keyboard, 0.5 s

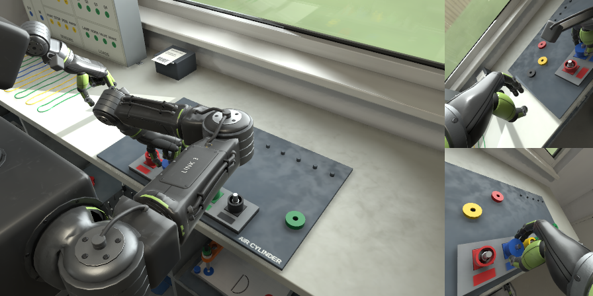R -154 645 706, 0 100 0, 98 0 21, 40, tips 17 20 124, 24 75 125, 7 75 125, -10 43 56, -22 42 51. L -354 551 863, -1 100 -1, -84 -1 -54, 31, tips 15 -24 124, 24 -70 125, 6 -70 125, -10 -40 66, -21 -39 60. Base. Camera 709, -2 65 76, 100 2 0

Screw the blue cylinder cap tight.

R> d1 r7 q30 z19 thumb -1 -10 0 index 0 8 0 middle 0 8 0 ring 0 -2 6 little 1 -2 5
